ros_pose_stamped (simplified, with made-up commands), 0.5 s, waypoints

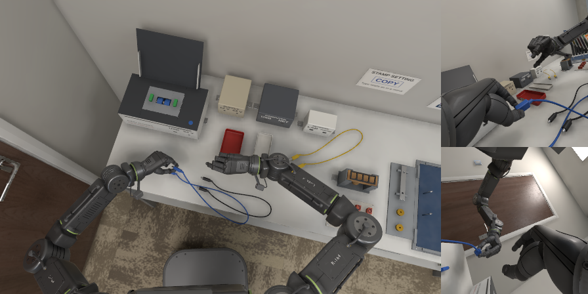R 478 -67 186, 38 79 -48, -32 60 73, 18, tips 13 17 104, 12 61 105, 5 37 62, -8 34 56, -18 32 50. L 486 66 117, -2 -59 -81, -69 59 -42, 0, tips 16 -31 104, 13 -48 106, 5 -38 52, -8 -36 47, -18 -35 43. Base. Camera 218 -74 1159, 31 -2 -95, -4 -100 1
right_pose: {position: {x: 0.4782, y: -0.0667, z: 0.1856}, orientation: {x: -0.056, y: 0.860, z: 0.442, w: 0.250}}
right_gripper: {position: 0.0185}
right_thumb: {thumb_x: 0.0127, thumb_y: 0.0175, thumb_z: 0.1044}
right_index: {index_x: 0.0124, index_y: 0.0605, index_z: 0.1053}
right_middle: {middle_x: 0.0051, middle_y: 0.0366, middle_z: 0.0621}
right_ring: {ring_x: -0.0083, ring_y: 0.0337, ring_z: 0.0557}
right_little: {little_x: -0.0180, little_y: 0.0324, little_z: 0.0501}
left_pose: {position: {x: 0.4865, y: 0.0663, z: 0.1170}, orientation: {x: 0.348, y: -0.884, z: 0.286, w: 0.123}}
left_gripper: {position: 0.0000}
left_thumb: {thumb_x: 0.0158, thumb_y: -0.0308, thumb_z: 0.1043}
left_index: {index_x: 0.0132, index_y: -0.0476, index_z: 0.1055}
left_middle: {middle_x: 0.0053, middle_y: -0.0378, middle_z: 0.0524}
left_ring: {ring_x: -0.0081, ring_y: -0.0360, ring_z: 0.0469}
left_little: {little_x: -0.0182, little_y: -0.0346, little_z: 0.0429}
base: {forward: 0.0000, left: 0.0000, turn_left: 0.000}

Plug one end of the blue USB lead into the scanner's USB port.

right_pose: {position: {x: 0.4780, y: -0.0468, z: 0.1818}, orientation: {x: -0.056, y: 0.860, z: 0.442, w: 0.250}}
right_gripper: {position: 0.0187}
right_thumb: {thumb_x: 0.0128, thumb_y: 0.0173, thumb_z: 0.1045}
right_index: {index_x: 0.0122, index_y: 0.0608, index_z: 0.1052}
right_middle: {middle_x: 0.0049, middle_y: 0.0366, middle_z: 0.0624}
right_ring: {ring_x: -0.0084, ring_y: 0.0345, ring_z: 0.0556}
right_little: {little_x: -0.0179, little_y: 0.0324, little_z: 0.0501}
left_pose: {position: {x: 0.5091, y: 0.0162, z: 0.1550}, orientation: {x: 0.148, y: -0.894, z: 0.412, w: 0.096}}
left_gripper: {position: 0.0002}
left_thumb: {thumb_x: 0.0159, thumb_y: -0.0480, thumb_z: 0.0974}
left_index: {index_x: 0.0172, index_y: -0.0289, index_z: 0.0977}
left_middle: {middle_x: 0.0053, middle_y: -0.0378, middle_z: 0.0523}
left_ring: {ring_x: -0.0082, ring_y: -0.0355, ring_z: 0.0473}
left_little: {little_x: -0.0180, little_y: -0.0346, little_z: 0.0430}
base: {forward: -0.0002, left: 0.0003, turn_left: 0.000}
